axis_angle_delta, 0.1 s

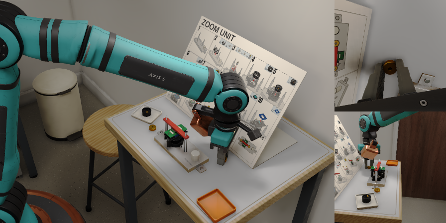R 567 -446 15, 0 0 -100, -93 -36 0, 21. Camera -96 -921 814, 54 57 -62, 72 -69 -1

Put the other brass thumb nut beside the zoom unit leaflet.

position: 0.0 0.0 0.0; rotation: 0.58 0.60 0.56 0.1; gripper: 3.4
